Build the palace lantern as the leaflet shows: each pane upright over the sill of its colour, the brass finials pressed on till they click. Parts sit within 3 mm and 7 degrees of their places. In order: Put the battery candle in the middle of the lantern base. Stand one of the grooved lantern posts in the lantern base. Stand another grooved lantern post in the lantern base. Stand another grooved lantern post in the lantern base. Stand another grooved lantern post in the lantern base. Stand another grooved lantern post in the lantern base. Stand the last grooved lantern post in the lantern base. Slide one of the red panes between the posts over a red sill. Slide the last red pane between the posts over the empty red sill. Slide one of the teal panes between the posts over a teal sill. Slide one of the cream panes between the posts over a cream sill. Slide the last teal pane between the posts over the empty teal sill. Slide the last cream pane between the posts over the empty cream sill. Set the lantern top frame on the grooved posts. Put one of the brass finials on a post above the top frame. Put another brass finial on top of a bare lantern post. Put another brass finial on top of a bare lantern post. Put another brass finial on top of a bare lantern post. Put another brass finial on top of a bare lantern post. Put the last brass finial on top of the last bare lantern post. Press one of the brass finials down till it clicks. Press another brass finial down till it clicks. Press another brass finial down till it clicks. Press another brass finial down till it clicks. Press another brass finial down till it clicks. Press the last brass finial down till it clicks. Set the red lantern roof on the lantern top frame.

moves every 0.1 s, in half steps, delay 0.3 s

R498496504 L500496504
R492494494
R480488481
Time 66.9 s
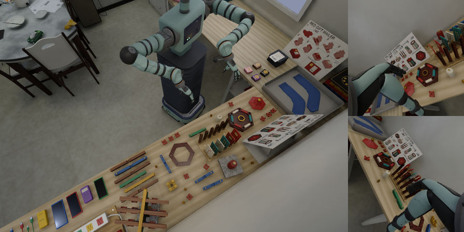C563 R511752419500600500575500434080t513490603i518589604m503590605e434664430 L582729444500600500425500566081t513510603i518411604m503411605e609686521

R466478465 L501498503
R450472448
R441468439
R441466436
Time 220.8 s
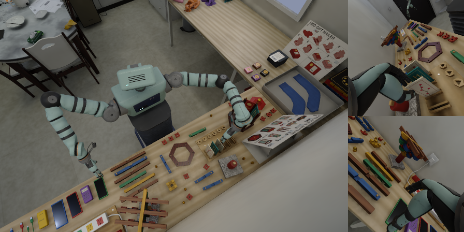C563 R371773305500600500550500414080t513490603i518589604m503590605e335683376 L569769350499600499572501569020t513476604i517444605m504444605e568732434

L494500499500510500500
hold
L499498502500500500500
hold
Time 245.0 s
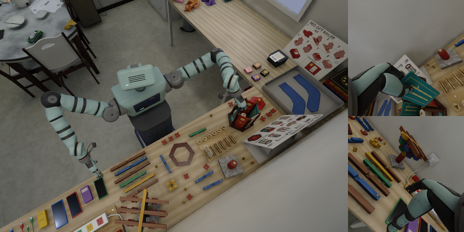C563 R371773305500600500550500414080t513490603i518589604m503590605e335683376 L586729382509600504426504567000t512465604i518456606m503455605e559707468

L525502540497464496500
L525504540497464496500
L525506540497464496500
L522510536497464496500
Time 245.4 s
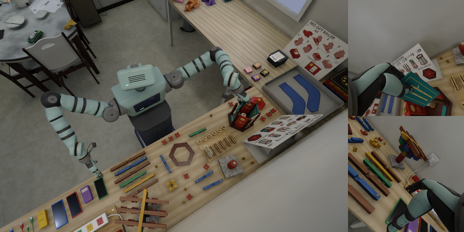C563 R371773305500600500550500414080t513490603i518589604m503590605e335683376 L592728392510599504409507540000t512465604i518456606m503455605e557707471

L520514531498466495500
L515514523499472497500
L508510515499480497500
L503504508499488497500
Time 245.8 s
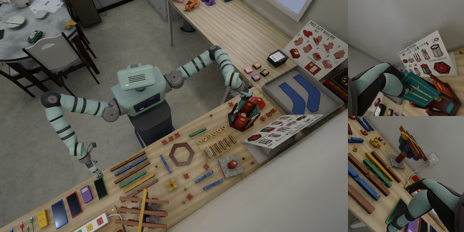C563 R371773305500600500550500414080t513490603i518589604m503590605e335683376 L597730399511599505402510517000t512465604i518456606m503455605e557707473

hold
hold
hold
hold
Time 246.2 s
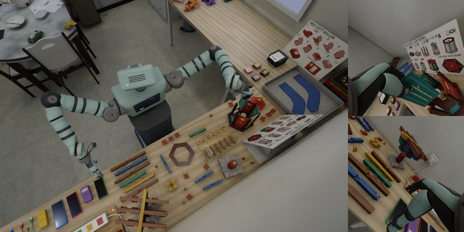C563 R371773305500600500550500414080t513490603i518589604m503590605e335683376 L600732402512599505401512500000t512465604i518456606m503455605e557707472

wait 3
L498502499499496502500
L497508496499492502500
L497518496502494501500
L497524496504498500500
L497520496504500500500
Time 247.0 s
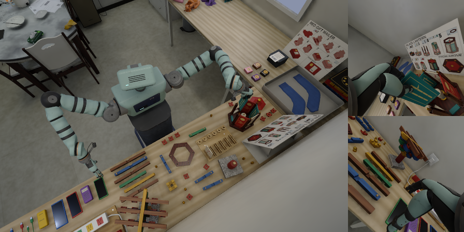C563 R371773305500600500550500414080t513490603i518589604m503590605e335683376 L600733402512599505401512499000t512465604i518456606m503455605e557707472

L498512499
L499508502
L499506502
hold
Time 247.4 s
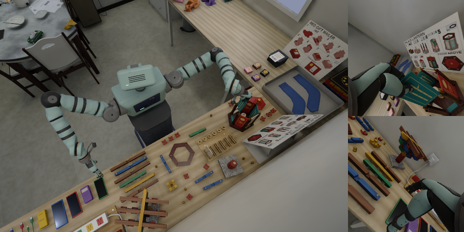C563 R371773305500600500550500414080t513490603i518589604m503590605e335683376 L599738401511599508401511496000t512465604i518456606m503455605e558708470

hold
hold
hold
hold
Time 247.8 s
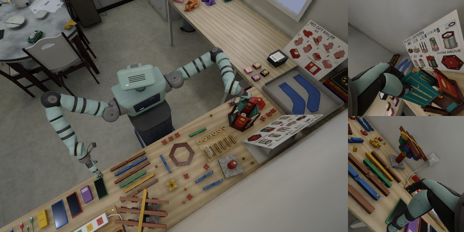C563 R371773305500600500550500414080t513490603i518589604m503590605e335683376 L600740401511599508401511496000t512465604i518456606m503455605e558708470

hold
L498498499
hold
L497498501497500501500
L497500505496500500500
L497502510494500499500
L499500511494500499500i497532478m502516490
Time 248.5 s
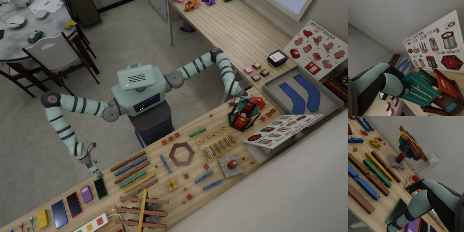C563 R371773305500600500550500414080t513490603i518589604m503590605e335683376 L599740400511599508401511496000t512465604i518456606m503455605e559708470

L499498506
hold
hold
hold
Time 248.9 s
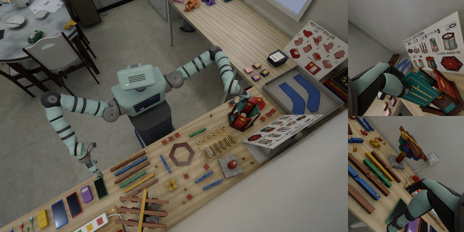C563 R371773305500600500550500414080t513490603i518589604m503590605e335683376 L599741402511599504401511496000t512466604i518456606m503455605e557707472

hold
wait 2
L498508508495502502500
L500518513490504502500
L498530513491502500500
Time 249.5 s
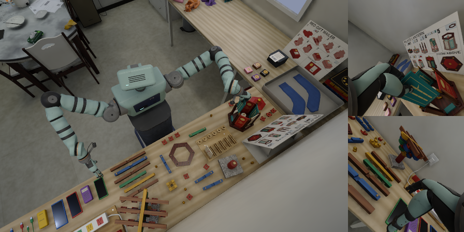C563 R371773305500600500550500414080t513490603i518589604m503590605e335683376 L599741402511599504401511496000t512466604i518456606m503455605e557707473

L498544508
L498554504
L499562502
L499562502
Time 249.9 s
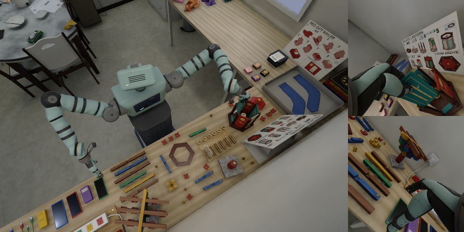C563 R371773305500600500550500414080t513490603i518589604m503590605e335683376 L599746403511599499401511497000t512466604i518456606m503455605e554706476

L499562502
L497562501
L497558501
L498550504
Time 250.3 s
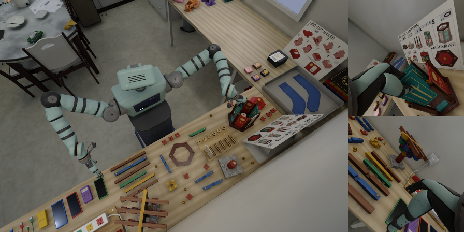C563 R371773305500600500550500414080t513490603i518589604m503590605e335683376 L600759403511599499401511497000t512466604i518456606m503455605e555707476

L499538502
L499524502
L497514501
L497506501
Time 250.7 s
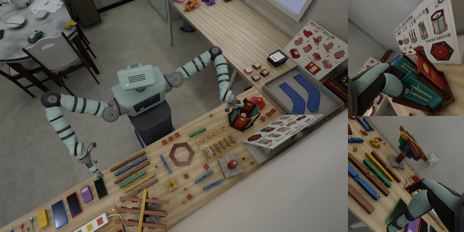C563 R371773305500600500550500414080t513490603i518589604m503590605e335683376 L599773403510599499401510497000t512466604i518456606m503455605e557709474

hold
hold
hold
hold
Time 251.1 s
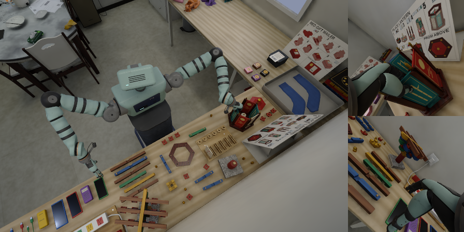C563 R371773305500600500550500414080t513490603i518589604m503590605e335683376 L599777403511599499401511497000t512466604i518456606m503455605e558711473

hold
Lt502478489i498518491m501508495
Lt501500500i500501500m500501500
Lt500501500i500499500m500499500
Lt500501500i499498500m500498500
L499498502t500501499i500498499m500498499
Li500497500m500497500
Lt500506500i500492499m500494500
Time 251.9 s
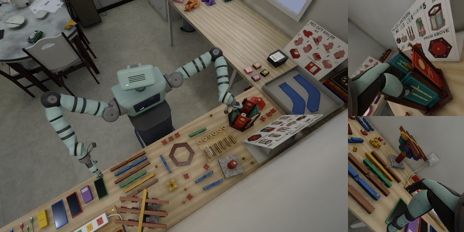C563 R371773305500600500550500414080t513490603i518589604m503590605e335683376 L599777403511599499401511497002t512469605i518455606m503454605e558711473

Li500494500
Lt500504501m501497501
Li500499500
hold
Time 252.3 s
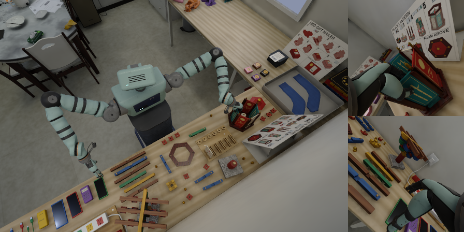C563 R371773305500600500550500414080t513490603i518589604m503590605e335683376 L599778403510599499401510497010t512472604i518450605m503449605e558711473

hold
L499470502t500502500i500498500m500498500
L499442502498502499500t500503500i500497500m500497500
L496432500498512499500
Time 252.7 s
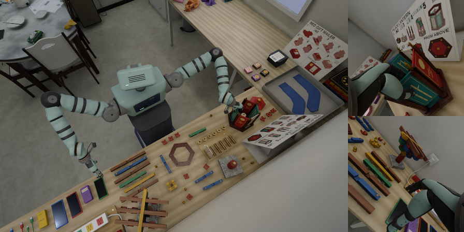C563 R371773305500600500550500414080t513490603i518589604m503590605e335683376 L599777403511599499401510497014t512474605i518447605m504447606e558711473

L493434496501522498500
L493444492501530498500
L488458487500536500500
L483468480501538498500
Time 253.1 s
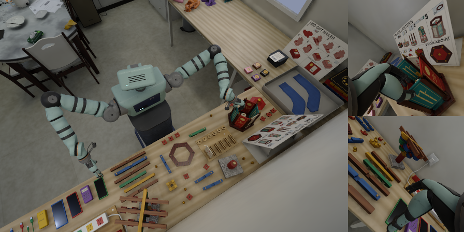C563 R371773305500600500550500414080t513490603i518589604m503590605e335683376 L599766403511599497401511503020t512477605i518445605m503445606e555708476

L479476476501536498500
L474482471500536500500
L472486468500538500500
L473488466501538498500
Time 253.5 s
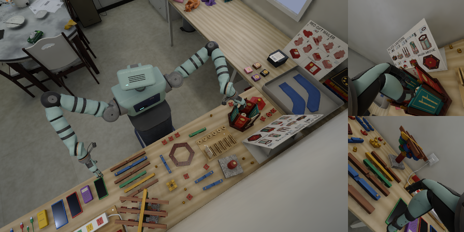C563 R371773305500600500550500414080t513490603i518589604m503590605e335683376 L596758399511599496405512530020t512477605i518445605m503444606e552705480

L473490466501536498500
L470494467500536500500
L470496467500538500500
L471498465501538498500
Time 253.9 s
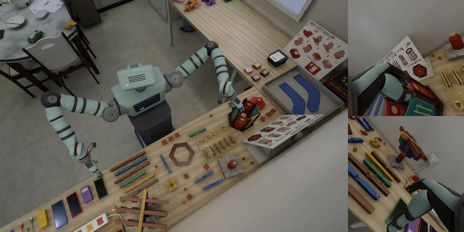C563 R371773305500600500550500414080t513490603i518589604m503590605e335683376 L590755391511599494418512556020t512477605i518445605m503444606e551704480

L471500465503538499500
L471500465502538501500
L471500465500536500500
L473502466501536498500
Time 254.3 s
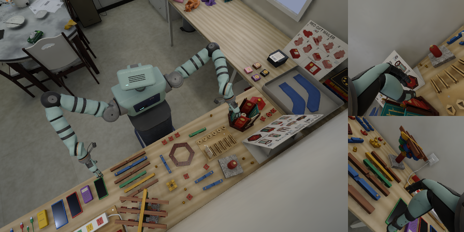C563 R371773305500600500550500414080t513490603i518589604m503590605e335683376 L584755383509599492437512577020t512477605i518445605m503444606e553706478

L472504468503538499500
L470504467502538501500
L471504465502536501500
L473506466503536499500
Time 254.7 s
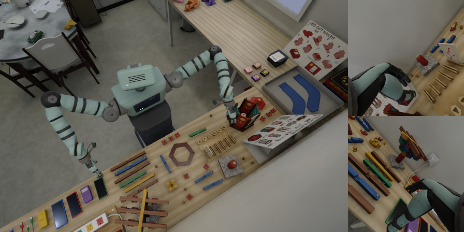C563 R371773305500600500550500414080t513490603i518589604m503590605e335683376 L577756375507599491462511592020t512477605i518445605m503444606e556708474

L473506466501538498500
L472506468501538498500
L472508468503536499500e516514459
L473508466503536499500
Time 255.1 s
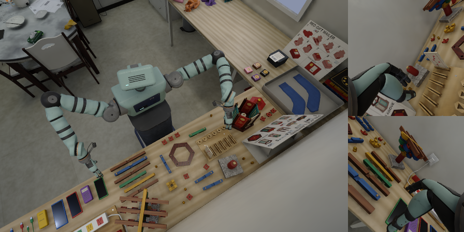C563 R371773305500600500550500414080t513490603i518589604m503590605e335683376 L571758367505600492490509599020t512477605i518445605m503444606e561711467

L471508465503538499500
L470510467503538499500
L472512468502536501500
L473512468503536499500
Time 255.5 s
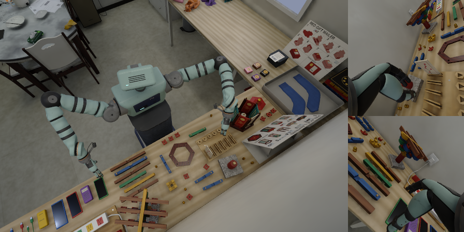C563 R371773305500600500550500414080t513490603i518589604m503590605e335683376 L565760359503600493519507598020t512477605i518445605m503444606e564715459

L472510468504538500500
L472510468504538500500
L473512466503536499500
L473514466503536499500
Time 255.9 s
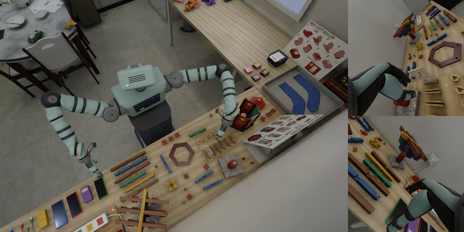C563 R371773305500600500550500414080t513490603i518589604m503590605e335683376 L558764350501600495549504587020t512477605i518444605m503444606e568721444

L472514468503536499500
L473514468503536499500
L475512469504534500500
L479510476503528499500
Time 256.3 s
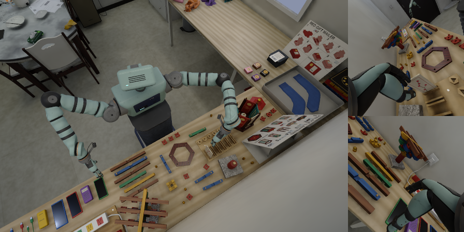C563 R371773305500600500550500414080t513490603i518589604m503590605e335683376 L553767343500600497570502572020t512477605i518444605m503444606e568726434

L482508482503522499500
L490502493500512500500
hold
L500496504500500500500
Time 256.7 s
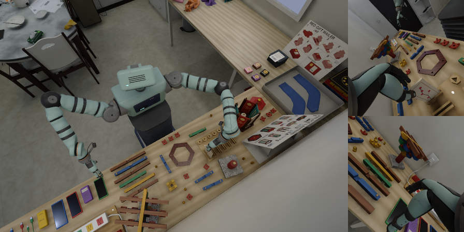C563 R371773305500600500550500414080t513490603i518589604m503590605e335683376 L548770337500600500585500553020t512477605i518444605m503444606e565730420

L501498503
Le498494495
hold
hold
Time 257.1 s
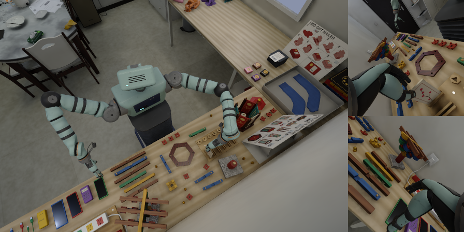C563 R371773305500600500550500414080t513490603i518589604m503590605e335683376 L547771336500600500587500550020t512477605i518444605m503444606e565730418

hold
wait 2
L497514501
L496532500
L497544501
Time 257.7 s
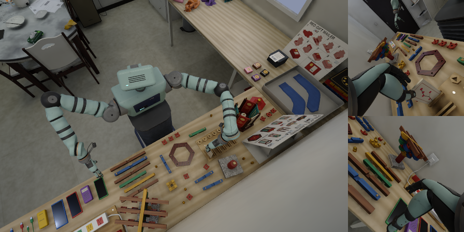C563 R371773305500600500550500414080t513490603i518589604m503590605e335683376 L547771336500600500587500550020t512477605i518444605m503444606e564730417

L499548502
L501538503
L500526504
L498512504
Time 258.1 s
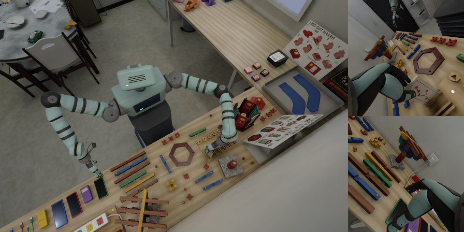C563 R371773305500600500550500414080t513490603i518589604m503590605e335683376 L546779336500600500587500550020t512477605i518444605m503444606e564733417

hold
hold
Lt501495500i500503500m500504500
Lt501493500i500505500m500506500
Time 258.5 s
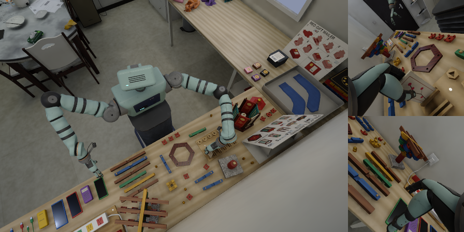C563 R371773305500600500550500414080t513490603i518589604m503590605e335683376 L546784336500600500587500550020t512477605i518444605m503444606e564737417

Lt501493500i500505500m500506500
Lt500494500i500505500m500506500
Lt500494500i500505500m500506500
Lt500494500i500505500m500506500
Lt500495499i500506500m500506499
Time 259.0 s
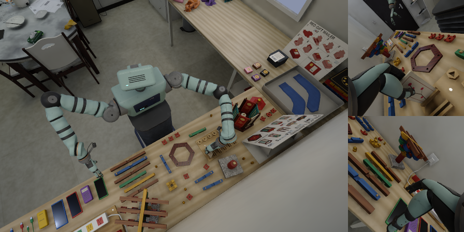C563 R371773305500600500550500414080t513490603i518589604m503590605e335683376 L546784336500600500587500550010t513472605i518449605m504449606e564737417

Lt500497499i500505500m500503499
Lt502480492i499511495m500507496
Lt505464479i498520487m501513492
Lt508455467i498527481m501517489
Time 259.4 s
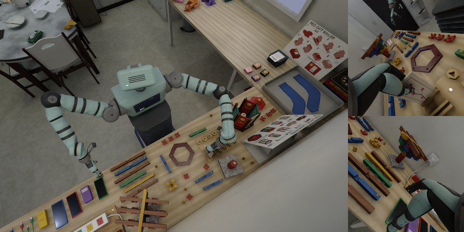C563 R371773305500600500550500414080t513490603i518589604m503590605e335683376 L546784336500600500587500550001t513468606i518454606m503454607e564737417

L499492502t507457468
L501472503
L504448506500496500500t507458469
L512432520500484500500
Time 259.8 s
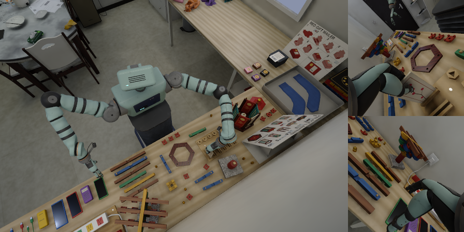C563 R371773305500600500550500414080t513490603i518589604m503590605e335683376 L546784336500600500587500550000t513465605i518456605m503455606e564737417

L524424537497472501500
L534428551496468503500e514454570
L543432560498466504500
L546434564498464504500
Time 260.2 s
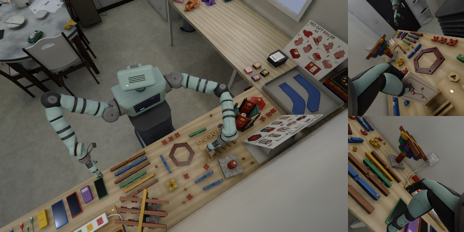C563 R371773305500600500550500414080t513490603i518589604m503590605e335683376 L548775337500600500584500555000t513465604i517455605m504455606e565732420

L546438564499466502500
L546438564499466502500
L546438564496466503500
L546438564496466503500
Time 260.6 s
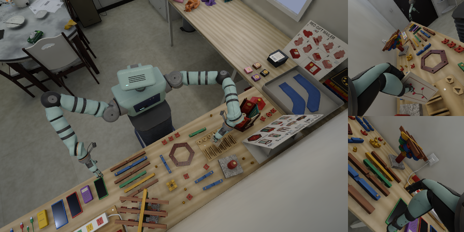C563 R371773305500600500550500414080t513490603i518589604m503590605e335683376 L557760350499600497566503575000t513465604i517455605m504455606e568722438

L547438567499464502500
L547440567499464502500
L548442565498466504500
L547444567499466502500
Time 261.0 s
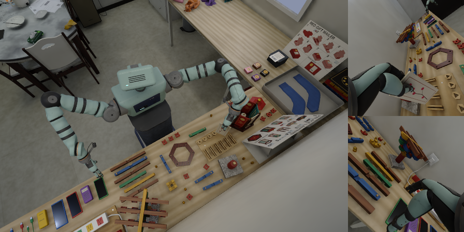C563 R371773305500600500550500414080t513490603i518589604m503590605e335683376 L567746364498600495544506590000t513465604i517455605m504455606e565714456

L549446567499466502500
L550450570497466501500
L550460573497464501500
L554478575499464502500
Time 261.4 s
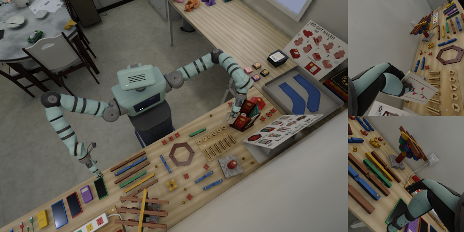C563 R371773305500600500550500414080t513490603i518589604m503590605e335683376 L578734378498600493518508598000t513465604i517455605m504455606e559708469

L555496577499466502500
L557506578497466501500e469494538
L557510581497464501500e473498536
L555512577499464502500
